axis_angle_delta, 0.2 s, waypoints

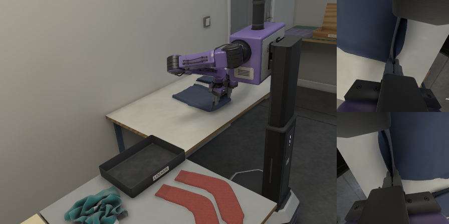R 274 -93 68, 16 1 -99, 98 -13 16, 7. L 291 39 67, 16 -5 -99, -98 13 -16, 6. Base. Camera -568 1488 900, 58 -67 -46, -78 -61 -10

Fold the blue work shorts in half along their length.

right position: 4.2 -0.4 3.7; rotation: 0.07 0.99 0.11 1.9; gripper: 0.4
left position: 4.2 -0.4 3.8; rotation: 0.07 0.99 0.12 1.8; gripper: 0.4
base: 0.0 0.0 0.0
